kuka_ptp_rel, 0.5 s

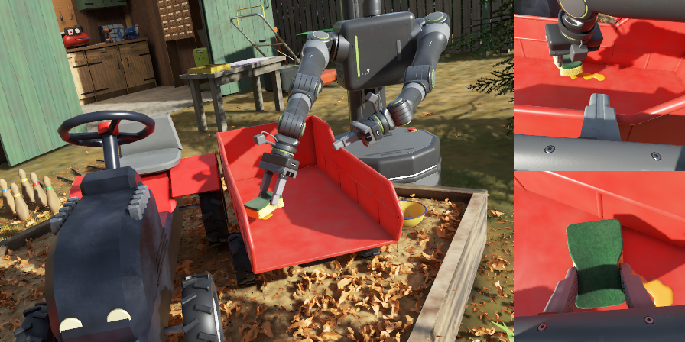R joints 65 28 15 -4 -60 -132, 749 -523 224, 30 -44 -85, -83 -56 0, 45. L joints 67 -22 22 70 -50 98, 636 -298 309, 13 -95 -30, -99 -14 0, 0. Torso joints 198. Camera 1892 -541 687, -95 0 -32, 5 99 -15

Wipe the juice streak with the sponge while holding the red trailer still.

R: PTP_REL {A1 0.00, A2 -0.03, A3 -0.09, A4 0.00, A5 0.02, A6 0.02}
R: GRIP(44.0)
L: PTP_REL {A1 0.13, A2 0.02, A3 -1.16, A4 0.89, A5 0.31, A6 -1.23}
